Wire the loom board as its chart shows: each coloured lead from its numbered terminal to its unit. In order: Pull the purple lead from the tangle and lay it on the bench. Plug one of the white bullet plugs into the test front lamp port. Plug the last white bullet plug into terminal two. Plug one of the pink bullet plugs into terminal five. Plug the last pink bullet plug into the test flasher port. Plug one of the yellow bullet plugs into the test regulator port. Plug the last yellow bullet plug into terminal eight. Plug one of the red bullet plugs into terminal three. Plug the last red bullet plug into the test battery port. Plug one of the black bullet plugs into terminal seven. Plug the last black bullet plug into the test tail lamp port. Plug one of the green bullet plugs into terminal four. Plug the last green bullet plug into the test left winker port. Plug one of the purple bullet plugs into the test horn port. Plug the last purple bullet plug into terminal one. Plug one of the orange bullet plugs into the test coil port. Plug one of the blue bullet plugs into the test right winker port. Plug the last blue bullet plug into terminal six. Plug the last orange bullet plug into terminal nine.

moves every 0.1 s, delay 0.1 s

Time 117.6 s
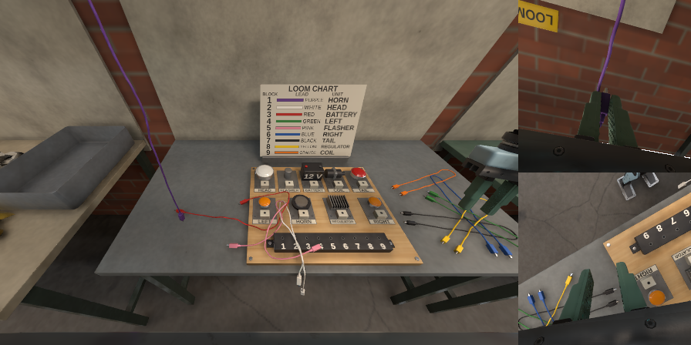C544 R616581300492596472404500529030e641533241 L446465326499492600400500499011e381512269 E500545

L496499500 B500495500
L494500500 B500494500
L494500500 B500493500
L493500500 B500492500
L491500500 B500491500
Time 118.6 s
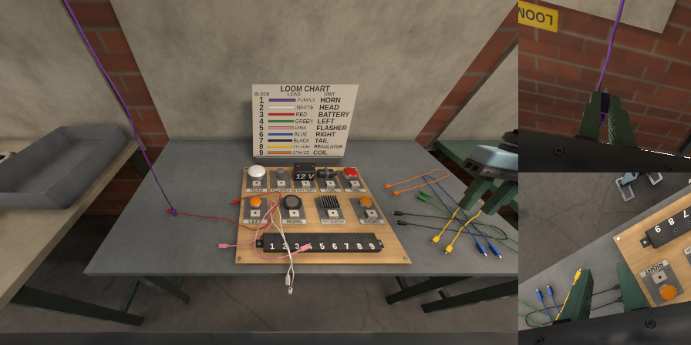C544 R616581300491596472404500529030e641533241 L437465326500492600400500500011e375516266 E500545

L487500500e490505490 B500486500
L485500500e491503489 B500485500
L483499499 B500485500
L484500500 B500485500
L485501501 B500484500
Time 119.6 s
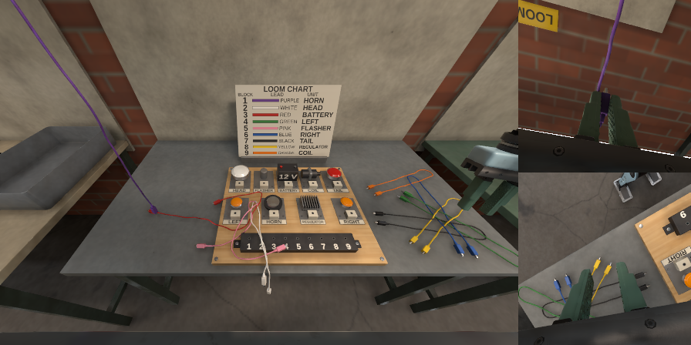C544 R616581300491596472404500529030e640533241 L420465326500492600400500500011e366523256 E500545

L482500500 B501482500
L483500500 B500482500
L483500499 B500483500
L484500498 B500484500
L482500500 B500484500
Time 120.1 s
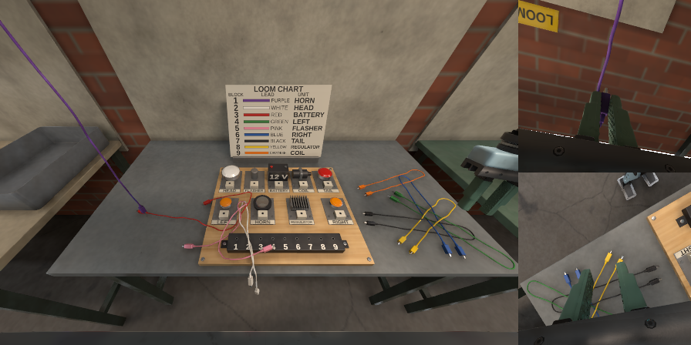C544 R615581300491596472404500529030e640533242 L411465325500492600400500500011e362526251 E500545

L483500501 B500484500
L485500500 B500484500
L486500499 B500485500
L486500499 B500486500
L486500500e496502490 B501487500
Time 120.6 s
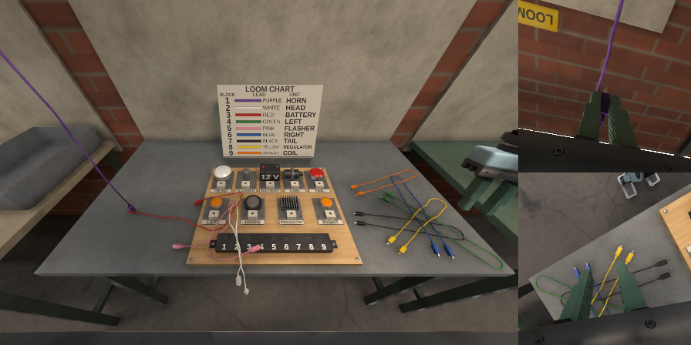C544 R615581300491596472404500529030e640533241 L402465326500492600400500500011e359529246 E500545

L487500500 B501488500
L488500500 B500489500
L489500500 B500489500
L489500499 B500490500
L492500499 B500491500
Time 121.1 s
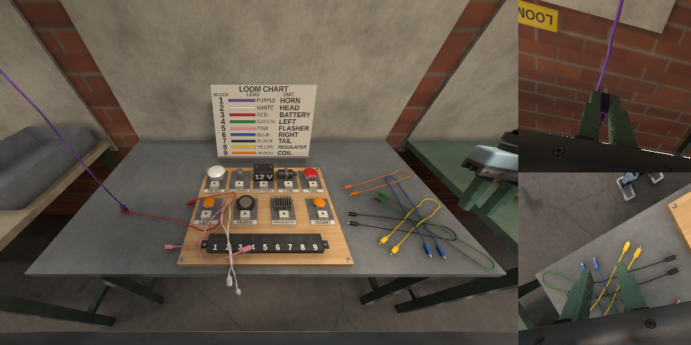C544 R616581300491596472404500529030e641533241 L396465326500492600400500500011e358530242 E500545

L492500500 B500492500
L493500500 B500493500
L494500500 B500494500
L495500500 B500496500
L496500500 B500497500
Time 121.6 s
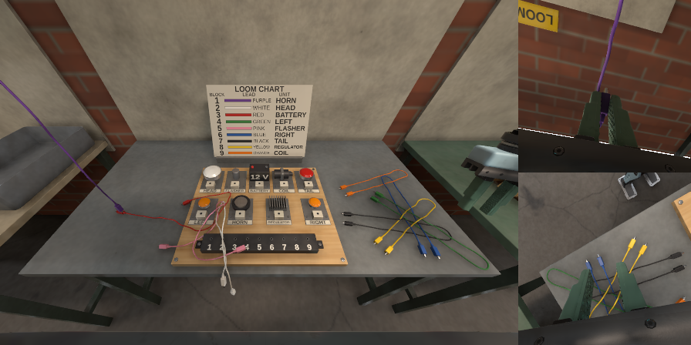C544 R616581300491596472404500529030e641533241 L392465325500492600400500500011e357531240 E500545

B500498500
L499500500
L500500500
hold
hold
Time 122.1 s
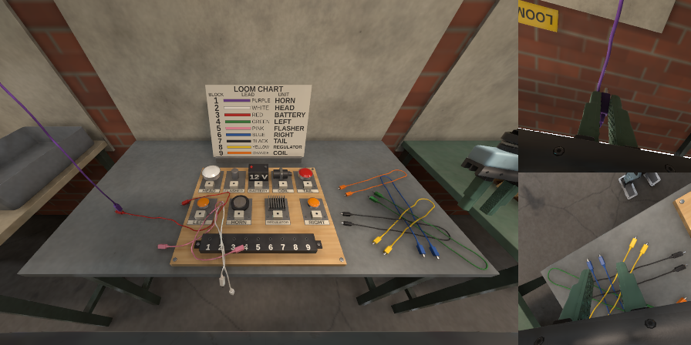C544 R616581300491596472404500529030e641533241 L391465325500493600400500500011e357532240 E500545

hold
hold
hold
hold
hold
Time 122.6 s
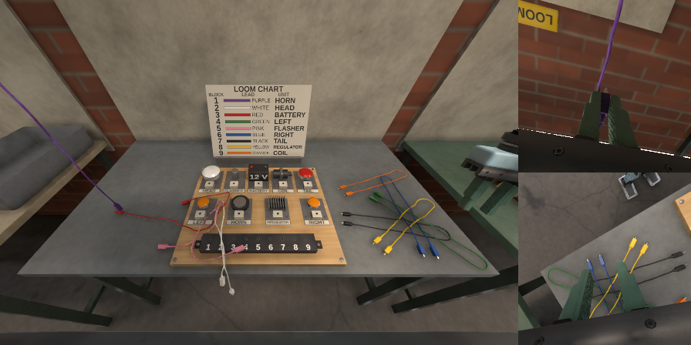C544 R616581300491596472404500529030e641533241 L391465325500493600400500500011e357532240 E500545

hold
L507502509499500500500
L515505519498500500500
L525510533497500500500
L533512543497500500500
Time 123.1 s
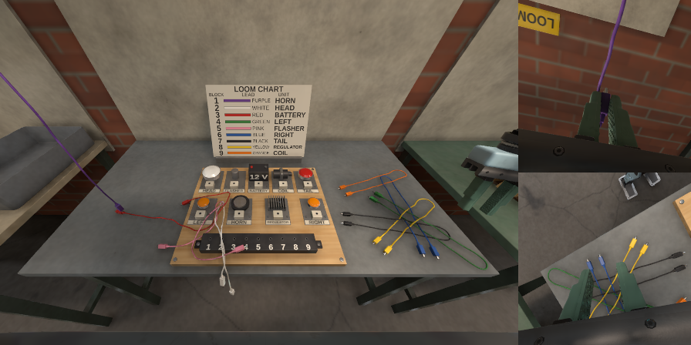C544 R616581300492596472404500529030e641533241 L396466331500494600400500500011e359531243 E500545

L538514549496500500500
L540514550496500500500e525490541
L540515551496499500500e528490540
L539516551496500500500e531491539
L534521550493501500500
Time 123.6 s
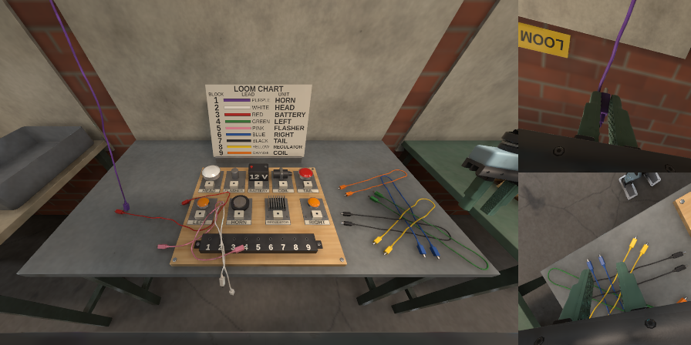C544 R616581300492596472404500529030e641533241 L416474357499502600400500499011e370526264 E500545

L525530547491502500500
L502542535487504500500
L479553521483506501500
L464557510481507501500e484513488
L461559507480507501500
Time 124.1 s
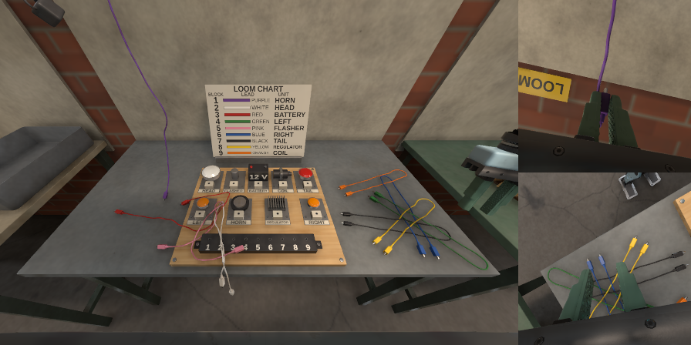C544 R616581300491596472404500529030e641533241 L419495376506526596400499506011e379528275 E500545

L462557506480507502500
L464559506479508503500
L464557502479509503500
L463558497478509504500
L463558492477510506500
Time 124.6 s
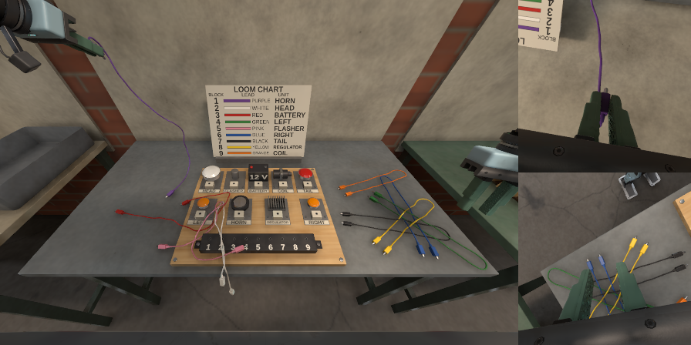C544 R616582300491596472404500529030e641533241 L399526378517560578402500521011e374535271 E500545

L465558487475512507500
L466556483475513509500e510497510
L467554481476513510500e513496514
L467552480477512511500e517497518
L468552479477512512500e522498522
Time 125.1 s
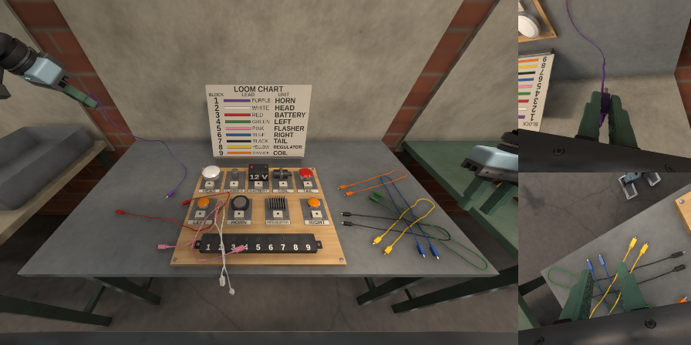C544 R616581300492596472404500529030e641533241 L380556370519589540410500543011e378535276 E500545

L470552478477512514500
L473552476477512515500
L477550474477511516500
L480549472478510517500
L484550471478509519500
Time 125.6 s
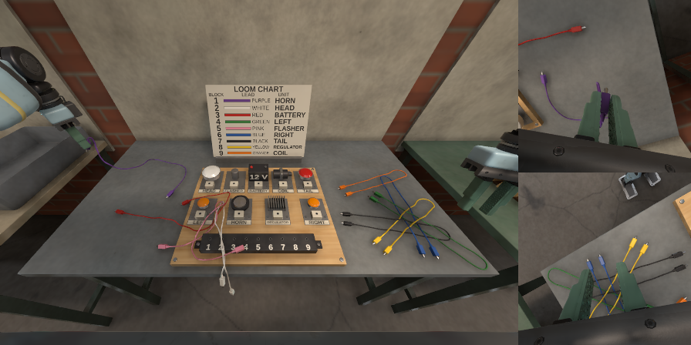C544 R616581300491596472404500529030e641533241 L366583358499600497421501561011e390538286 E500545

L486549470478508519500
L488548470479508519500
L489546471480508519500
L489545472481507519500e502525499
L490543474483507519500e505524502
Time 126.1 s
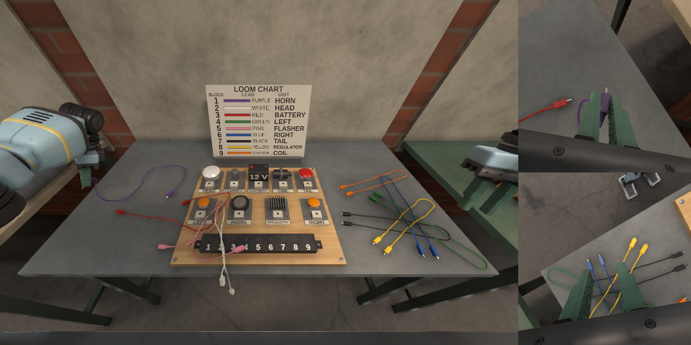C544 R616581300491596472404500529030e641533241 L358609342462585464431500572011e389553286 E500545

L490538478486506516500
L492532483490504511500
L493528488493502508500
L493525491495501506500
L494522493497501504500
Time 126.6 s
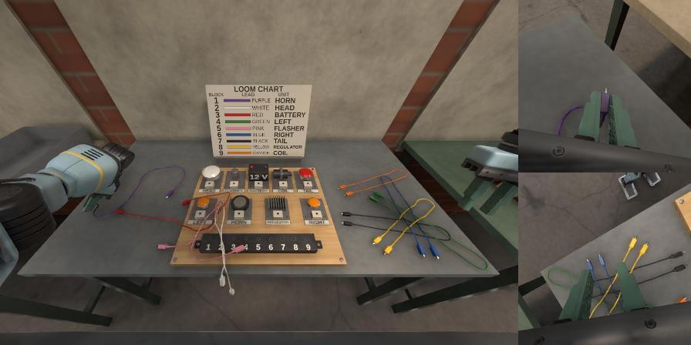C544 R616581300491596472404500529030e641533241 L354627332441565452437500577011e394565286 E500545

L495518495498501503500
L497510497
L500504499500500500517
hold
hold
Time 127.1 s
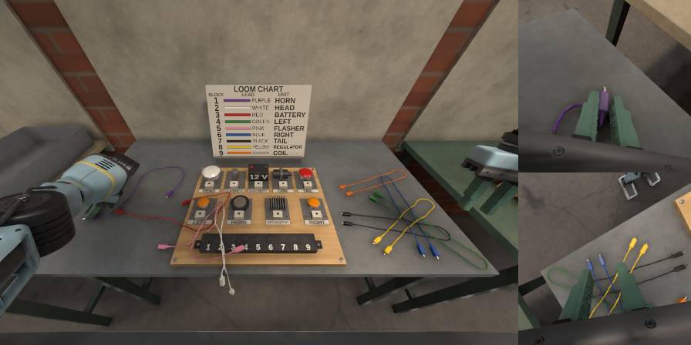C544 R616581300491596472404500529030e641533241 L352634330438561451437500578022e399571287 E500545

hold
hold
hold
hold
L500490500
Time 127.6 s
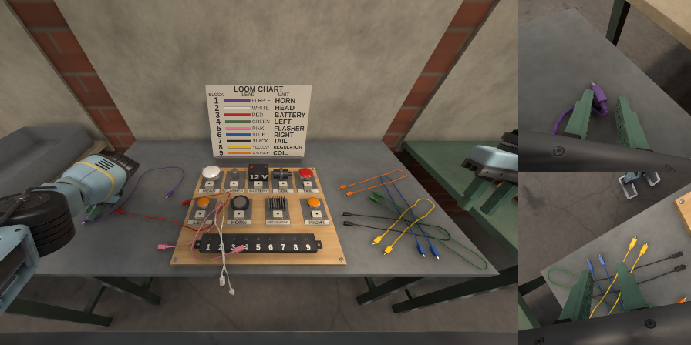C544 R616581300491596472404500529030e641533241 L352634330439561451437500578028e399571287 E500545

L501479500
L506469498501498499500
L515465495502496497500
L531467489505492494500e470474485
L546473484508489492500e472472484
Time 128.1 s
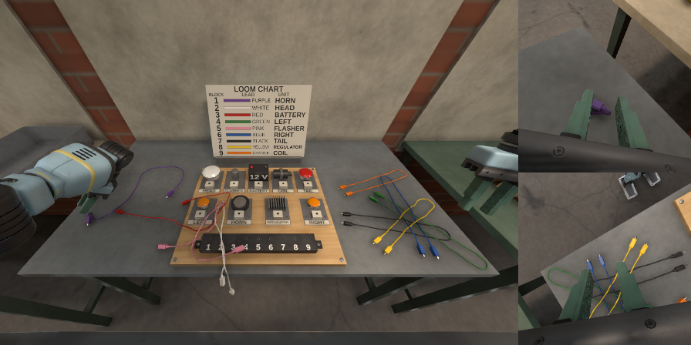C544 R616581300491596472404500529030e641533241 L357620329442564450434500575028e389563283 E500545

L555477481509487491500e477470485
L558479481510486490500e482468487
L561484480510485490500e486468488
L563488479511485490500e489470489
L563494479511485491500e491482490
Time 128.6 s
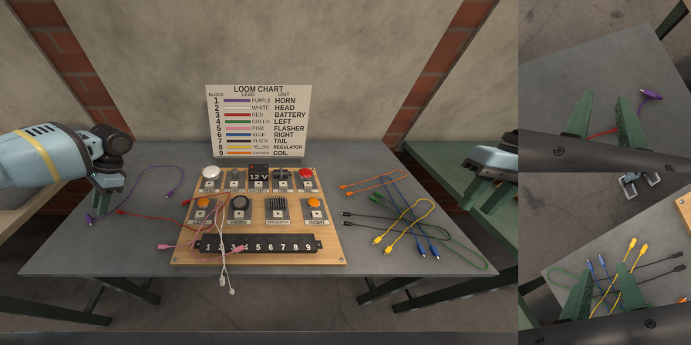C544 R616581300491596472404500529030e641533241 L386609318465581453419499558028e377546275 E500545

L563497480511485492500e492494491
L563500480511485492500e493499492
L563501480512485493500e495498494
L563501480513485494500
L563501481513486494500
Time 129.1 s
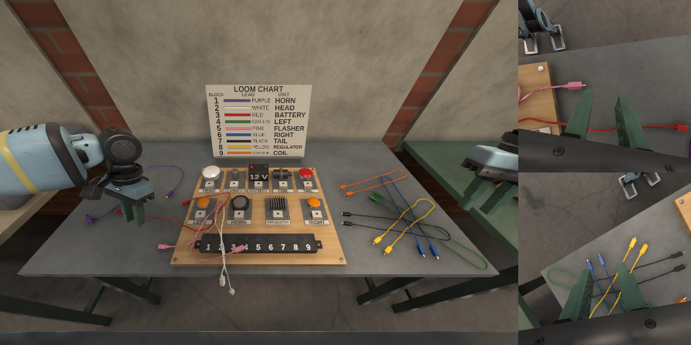C544 R616581300491596472404500529030e641533241 L418609307486593467407499536028e373541271 E500545

L563501481513486495500
L562501481512486496500
L562501481512486496500
L561502481513486497500
L556506482511489498500
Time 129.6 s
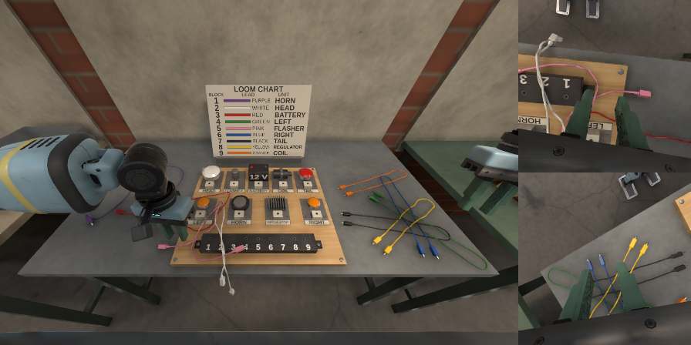C544 R616581300492596472404500529030e641533241 L451609297498599489401499511028e378542276 E500545

L549512484508492498500
L542518486504495499500e535508525
L535522487502497499500
L527520490
L518516493
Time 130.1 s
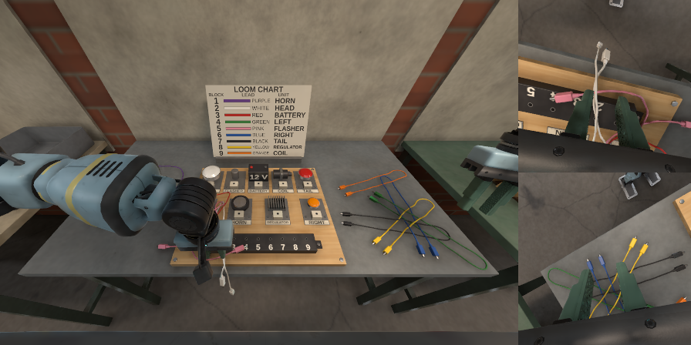C544 R616581300491596472404500529030e641533241 L473617289500600500400500499028e396546290 E500545

L509508497
L503503499
hold
hold
L498509498
L497519495
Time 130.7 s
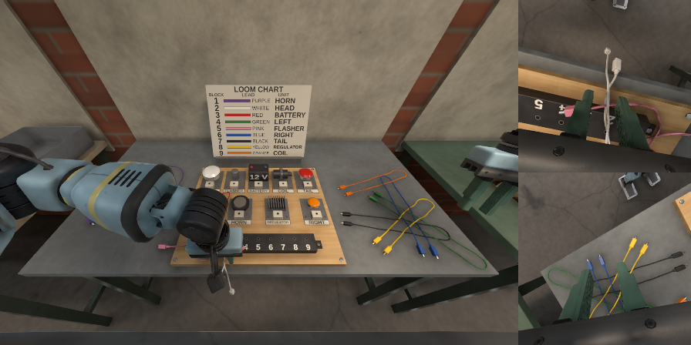C544 R616581300491596472404500529030e641533241 L477621287500600500400500499028e401550292 E500545

L497523494
L498521496
L498518498e502508500
L499515499
L500513500
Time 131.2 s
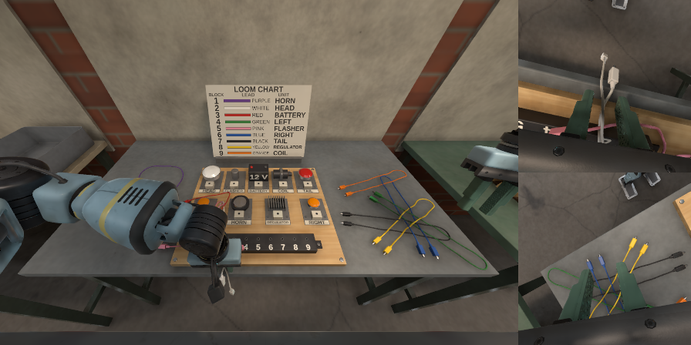C544 R616581300491596472404500529030e641533241 L476631285500600500400500499028e401556292 E500545

L500511500
L500507500
hold
hold
L500500500500500500472
